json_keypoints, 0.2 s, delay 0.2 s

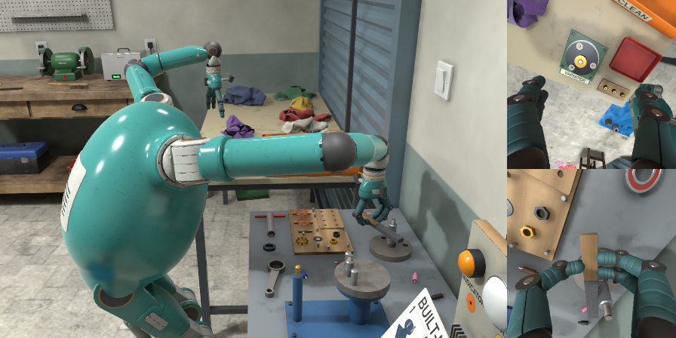R 586 -259 65, 3 -1 -100, 99 11 3, 14, tips 0 -17 129, 12 14 131, -12 14 130. L 362 498 253, 1 0 -100, 0 -100 0, 126, tips 0 75 145, 12 -74 147, -12 -74 147. Base. Camera -155 -1208 726, 34 86 -38, 93 -38 -2
{"right": {"points": [582.4, -257.9, 185.1, 569.1, -260.6, 64.7, 603.0, -256.8, 65.7], "thumb": [0.0, -17.4, 129.3], "index": [11.5, 13.9, 130.7], "middle": [-11.5, 13.6, 130.5]}, "left": {"points": [361.1, 499.0, 372.6, 362.4, 425.4, 252.9, 362.1, 571.5, 252.2], "thumb": [0.0, 75.1, 145.4], "index": [11.5, -74.1, 146.5], "middle": [-11.5, -74.1, 146.5]}, "base": [0.0, 0.0, 0.000]}

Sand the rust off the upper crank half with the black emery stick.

{"right": {"points": [566.6, -259.9, 187.8, 561.1, -263.6, 67.6, 579.9, -256.4, 68.2], "thumb": [0.0, -0.4, 119.5], "index": [11.5, -0.8, 122.8], "middle": [-11.5, -0.8, 122.8]}, "left": {"points": [361.1, 499.4, 372.2, 362.3, 425.8, 252.6, 362.0, 571.9, 251.9]}, "base": [-0.1, 0.0, 0.000]}
